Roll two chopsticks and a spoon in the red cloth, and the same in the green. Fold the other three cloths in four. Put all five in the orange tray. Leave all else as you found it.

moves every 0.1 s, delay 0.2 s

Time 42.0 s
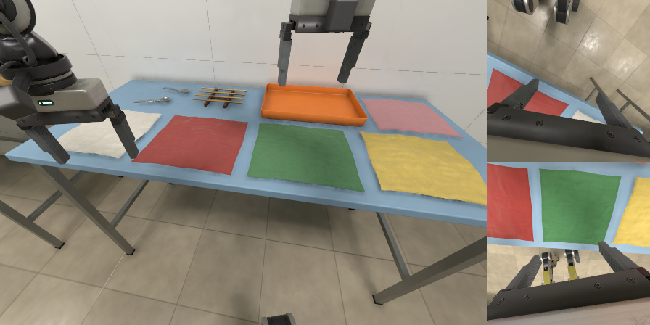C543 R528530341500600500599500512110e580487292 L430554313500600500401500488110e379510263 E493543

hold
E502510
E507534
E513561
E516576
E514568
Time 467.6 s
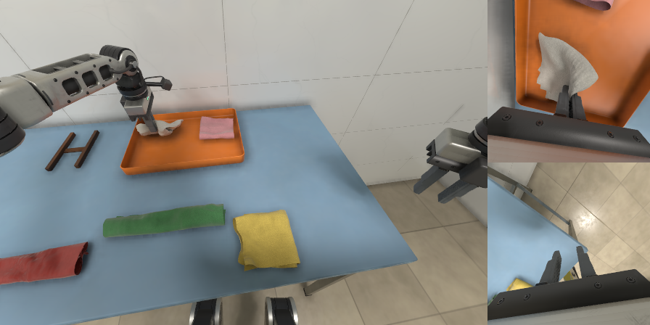C549 R588578299500600500585500448030e625525237 L422594372499600509515509401003e405534297 E500549

L508475502
L508474501
L507475501
L506479501
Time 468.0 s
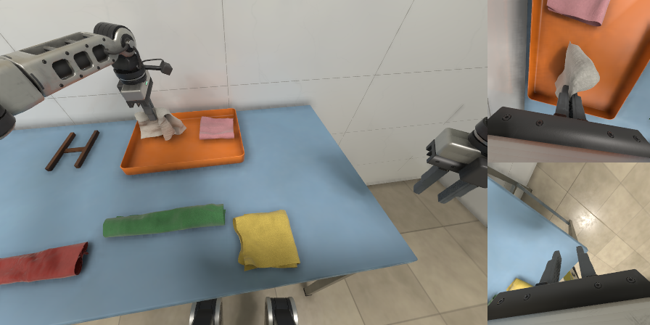C549 R588578299500600500585500448030e625525237 L425581373499599510515510402003e405527298 E500549

L504485500
L502492500
hold
hold
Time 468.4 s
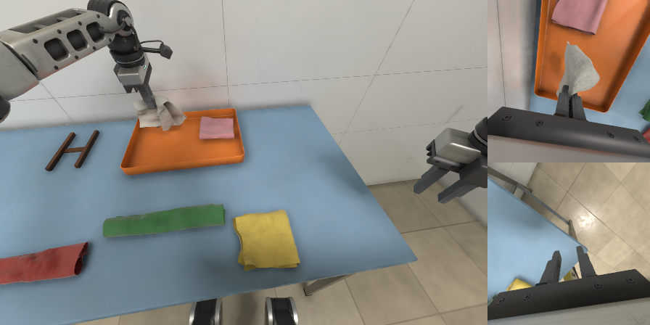C549 R588578299500600500585500448030e625525237 L428573373499599510515510402003e407524299 E500549

hold
hold
hold
hold
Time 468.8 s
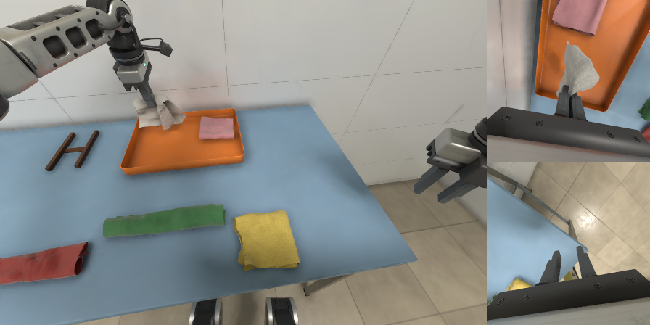C549 R588578299500600500585500448030e625525237 L428573373499599510515510402003e407524299 E500549

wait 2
L501499500501496500500
L501498499501492499500
L502497499501488499500
L503496499501485498500
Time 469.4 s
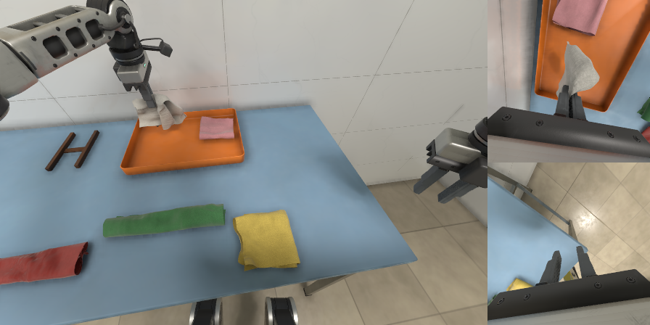C549 R588578299500600500585500448030e625525237 L428573373499599510517510402003e406524299 E500549

L503496499501484498500
L502496499501484498500
L502496499501483498500
L502497499501483498500
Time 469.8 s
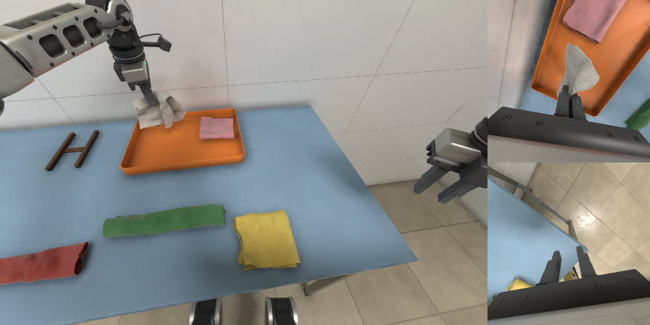C549 R588578299500600500585500448030e625525237 L429572373499599512537511408003e405524298 E500549

L502497500501484498500
L502497500501484498500
L502498500501483498500
L501498500501483498500
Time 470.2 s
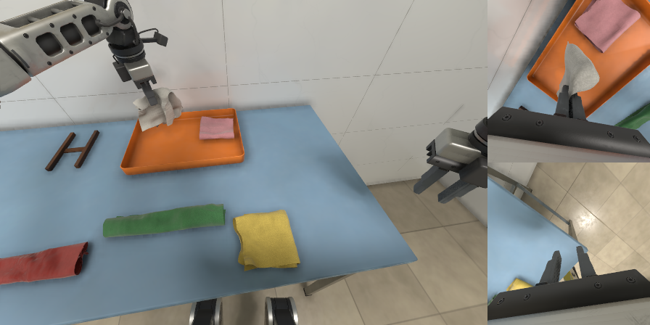C549 R588578299500600500585500448030e625525237 L430570372499599513559511420003e405524298 E500549

L501499500501484498500
L501500500501484498500
L501500500501484498500
L500500500502483498500
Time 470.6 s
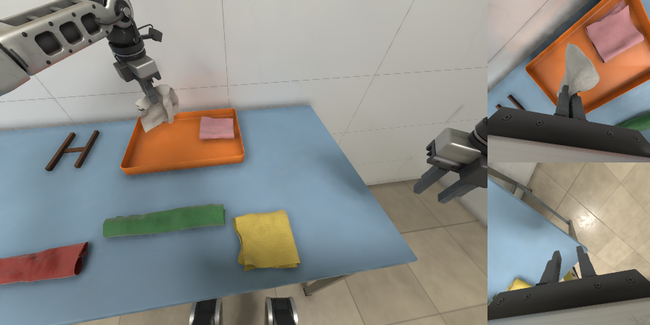C549 R588578299500600500585500448030e625525237 L430570372498599514577510437003e405523298 E500549

L500500501502483497500
L500500501502484497500
L500500501502484497500
L500500501503484497500
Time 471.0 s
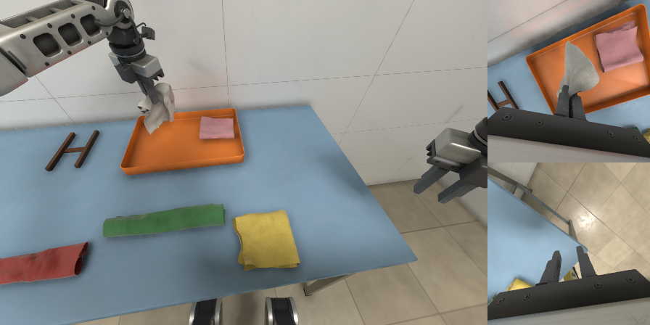C549 R588578299500600500585500448030e625525237 L430570372499599516592508461003e404524297 E500549

L500500501502484497500
L500500501502484497500
L500500502502484497500
L500500502502484497500
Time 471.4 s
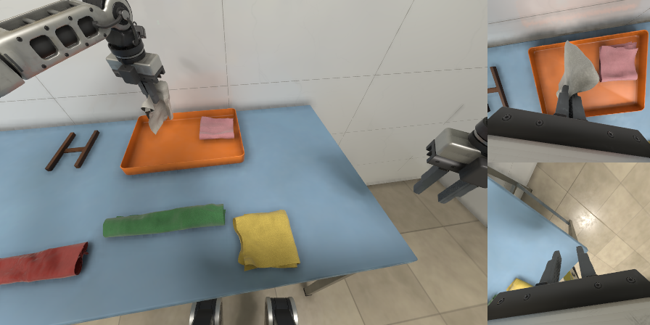C549 R588578299500600500585500448030e625525237 L430569373499598519599504484003e402524297 E500549

L500500502502484497500
L499500502502483498500
L499500502502483498500
L500500502502485497500
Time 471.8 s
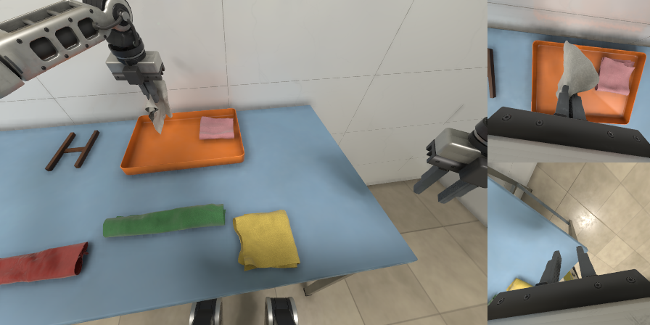C549 R588578299500600500585500448030e625525237 L430570374498598521600501505003e402525296 E500549

L499500502502488498500
L499500501501491499500
L500500500501495499500
L500500500
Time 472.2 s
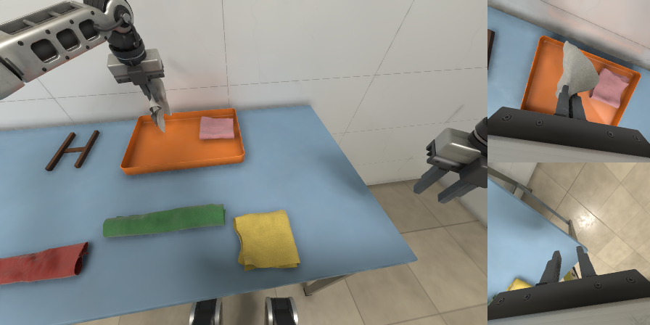C549 R588578299500600500585500448030e625525237 L430570375496597524596497529003e402525296 E500549

hold
hold
hold
hold
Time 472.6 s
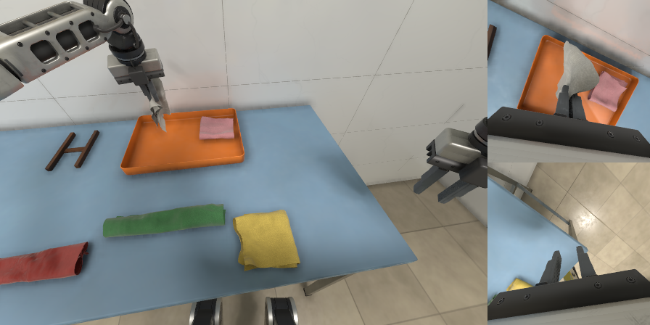C549 R588578299500600500585500448030e625525237 L430570375496597524595496531003e402525296 E500549

hold
hold
hold
hold
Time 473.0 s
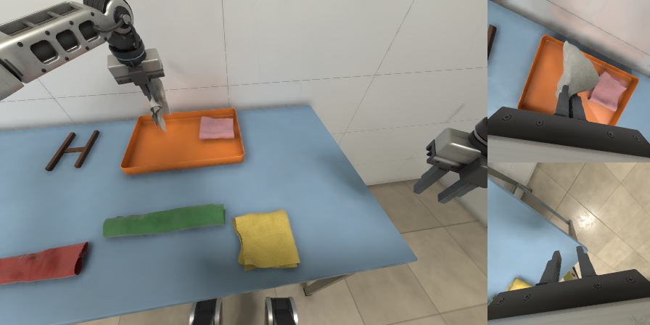C549 R588578299500600500585500448030e625525237 L430570375496597524595496531003e402525296 E500549

L500500501500496499500
L500500502501492498500
L500500503503488496500
L499501504504486495500
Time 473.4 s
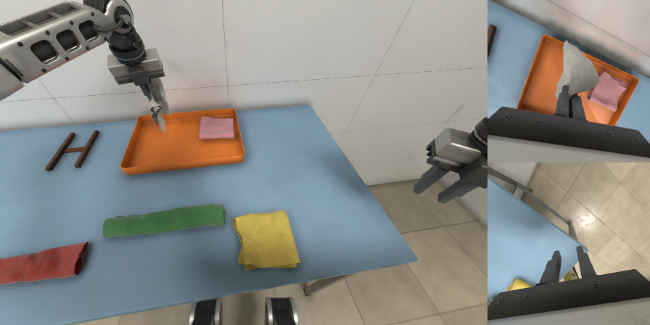C549 R588578299500600500585500448030e625525237 L430570375496597524594495535003e402525296 E500549

L499501504504484495500
L499501504503484495500
L499500505503484495500
L499500505504484495500
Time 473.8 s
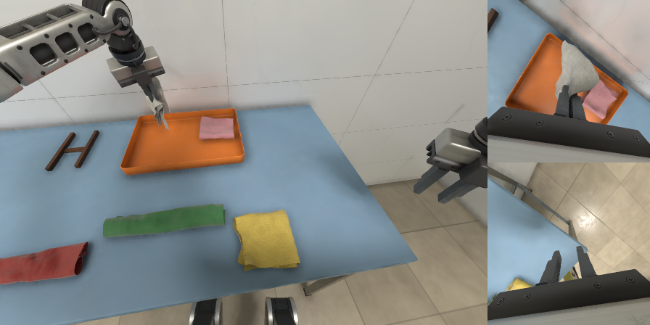C549 R588578299500600500585500448030e625525237 L430570376497596528585487551003e401526296 E500549

L499501505504484496500
L499501505504484496500
L500501506504484495500
L499501506504484495500
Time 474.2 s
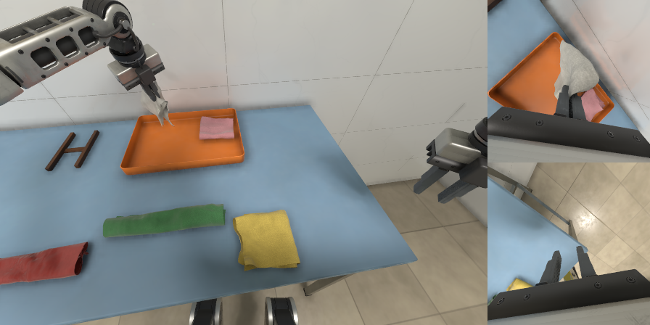C549 R588578299500600500585500448030e625525237 L429570378497595533570479569003e400527295 E500549

L499502506503483495500
L499502506503484495500
L499501506504484495500
L499501506505484494500
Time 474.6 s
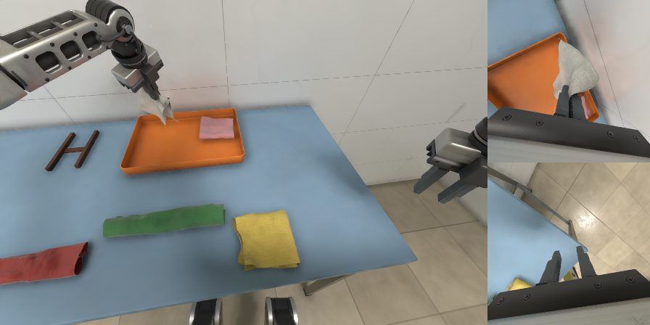C549 R588578299500600500585500448030e625525237 L429571381495593537549470582003e401528296 E500549

L499502507505485493500
L499504507505485493500
L499504507505485493500
L499505508505485493500
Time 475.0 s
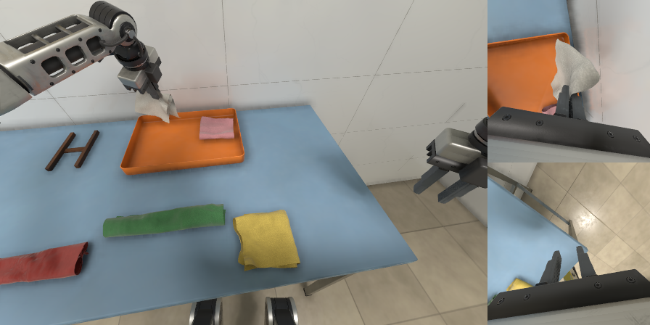C549 R588578299500600500585500448030e625525237 L429571384495591541526461588003e401530296 E500549

L498505508505485494500
L499505508505486494500
L500504507504489495500
L500503505503492496500
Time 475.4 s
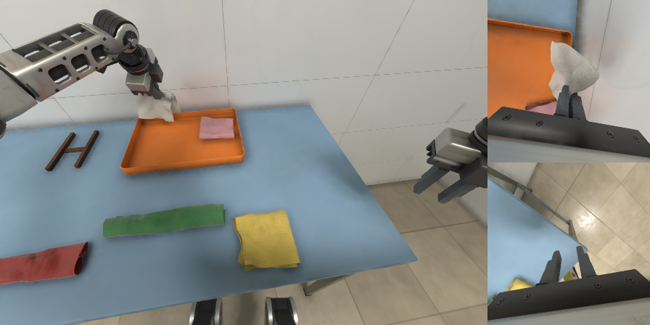C549 R588578299500600500585500448030e625525237 L428573387494588547501453588003e402532296 E500549

hold
hold
hold
hold
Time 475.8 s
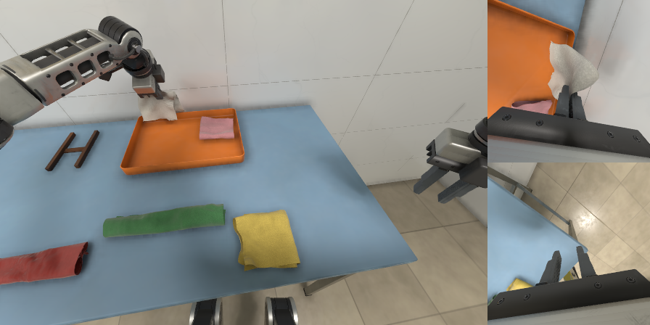C549 R588578299500600500585500448030e625525237 L428575389493586550488450586003e402533296 E500549

hold
hold
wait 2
L503504499500499500500
L506509498
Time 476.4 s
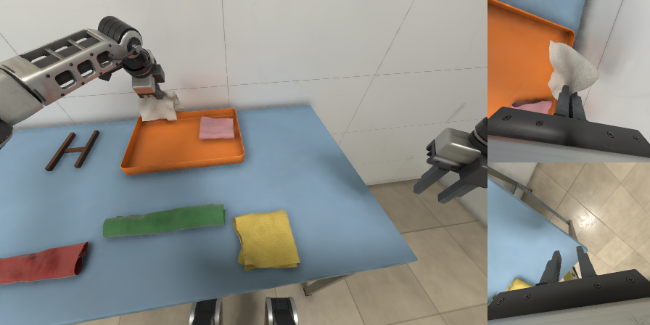C549 R588578299500600500585500448030e625525237 L428575389493587550488450586003e402533296 E500549

L510514496501500500500
L510517494
L507518491502500500500e493506495
L504518489502500500500
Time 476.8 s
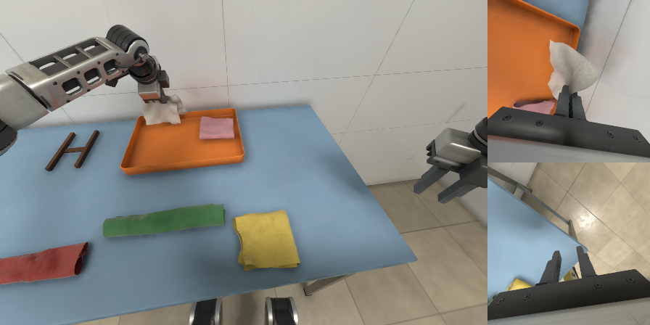C549 R588578299500600500585500448030e625525237 L431580387492586550488449585003e402536296 E500549

L503518486502500500500
L502517485
L502516484501500500500
L502515484501500500500
